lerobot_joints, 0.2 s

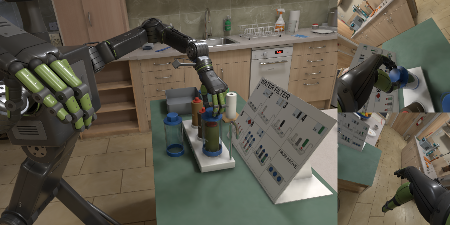R joints 38 111 6 117 112 -87 27, 309 -383 462, 0 0 -100, 100 0 0, 96, tips 15 -12 123, 21 106 124, 4 106 125, -13 107 122, -28 104 102. L joints 111 50 -117 101 107 -41 -8, 511 161 217, 0 0 -100, -61 79 0, 39, tips 15 -20 124, 24 -73 126, 6 -73 125, -10 -40 58, -21 -40 52. Torso joints 442. Base. Camera 543 -652 595, -21 88 -42, 98 19 -9
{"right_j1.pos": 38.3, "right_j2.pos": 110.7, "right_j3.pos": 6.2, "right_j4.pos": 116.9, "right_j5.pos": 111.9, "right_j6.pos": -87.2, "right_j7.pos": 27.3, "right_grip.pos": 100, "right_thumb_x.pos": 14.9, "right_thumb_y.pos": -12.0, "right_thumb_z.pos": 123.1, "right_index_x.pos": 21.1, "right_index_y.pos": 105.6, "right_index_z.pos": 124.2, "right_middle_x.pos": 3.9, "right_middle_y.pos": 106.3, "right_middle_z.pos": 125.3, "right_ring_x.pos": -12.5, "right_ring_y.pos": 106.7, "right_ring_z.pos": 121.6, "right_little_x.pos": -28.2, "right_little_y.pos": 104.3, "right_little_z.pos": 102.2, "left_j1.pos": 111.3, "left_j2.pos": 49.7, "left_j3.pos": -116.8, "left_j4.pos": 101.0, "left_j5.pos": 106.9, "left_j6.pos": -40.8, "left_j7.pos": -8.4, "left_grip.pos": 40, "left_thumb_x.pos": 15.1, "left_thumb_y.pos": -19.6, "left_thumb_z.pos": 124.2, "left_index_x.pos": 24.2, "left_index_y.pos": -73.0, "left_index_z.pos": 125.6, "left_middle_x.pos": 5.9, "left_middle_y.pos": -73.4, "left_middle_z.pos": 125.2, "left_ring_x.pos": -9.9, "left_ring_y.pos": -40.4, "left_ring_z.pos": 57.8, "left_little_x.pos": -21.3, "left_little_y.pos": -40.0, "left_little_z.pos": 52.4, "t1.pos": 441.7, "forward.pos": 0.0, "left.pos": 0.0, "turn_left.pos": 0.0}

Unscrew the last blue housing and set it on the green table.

{"right_j1.pos": 38.3, "right_j2.pos": 110.7, "right_j3.pos": 6.2, "right_j4.pos": 116.9, "right_j5.pos": 111.9, "right_j6.pos": -87.2, "right_j7.pos": 27.3, "right_grip.pos": 100, "right_thumb_x.pos": 14.9, "right_thumb_y.pos": -12.0, "right_thumb_z.pos": 123.1, "right_index_x.pos": 21.1, "right_index_y.pos": 105.6, "right_index_z.pos": 124.3, "right_middle_x.pos": 3.9, "right_middle_y.pos": 106.3, "right_middle_z.pos": 125.3, "right_ring_x.pos": -12.6, "right_ring_y.pos": 106.7, "right_ring_z.pos": 121.6, "right_little_x.pos": -28.2, "right_little_y.pos": 104.3, "right_little_z.pos": 102.2, "left_j1.pos": 117.4, "left_j2.pos": 48.2, "left_j3.pos": -123.7, "left_j4.pos": 107.0, "left_j5.pos": 89.6, "left_j6.pos": -37.9, "left_j7.pos": 24.3, "left_grip.pos": 25, "left_thumb_x.pos": 18.1, "left_thumb_y.pos": -47.7, "left_thumb_z.pos": 116.2, "left_index_x.pos": 22.2, "left_index_y.pos": -57.7, "left_index_z.pos": 122.1, "left_middle_x.pos": 5.5, "left_middle_y.pos": -58.0, "left_middle_z.pos": 120.2, "left_ring_x.pos": -10.4, "left_ring_y.pos": -40.9, "left_ring_z.pos": 57.5, "left_little_x.pos": -21.3, "left_little_y.pos": -41.0, "left_little_z.pos": 51.4, "t1.pos": 441.7, "forward.pos": 0.0, "left.pos": 0.0, "turn_left.pos": 0.0}
